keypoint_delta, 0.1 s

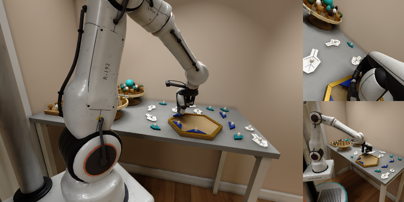R 171 319 737, -1 100 5, 5 -5 100, 0, tips 24 50 155, 26 81 157, 9 61 101, -14 58 89, -30 56 81. Base. Camera 361, 1 32 95, 100 -3 0

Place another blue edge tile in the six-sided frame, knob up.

R500502501500500495501500504t500502500i500499499m500500500r500500500l501500500 B500500500
